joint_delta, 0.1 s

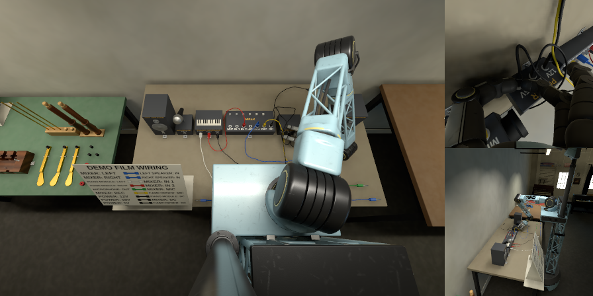R joints 18 90 -34 110 113 88 143, 486 -236 31, 55 52 -66, 0 78 62, 4, tips 0 -15 158, 30 95 176, 0 13 160, -30 95 176. Torso joints 781. Base. Head 0 69. Camera -4 203 1106, 36 0 -93, 0 -100 0

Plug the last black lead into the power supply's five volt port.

R499498501496500497504496t500512492i500500500m500480488r500499500 B500500500 E500499
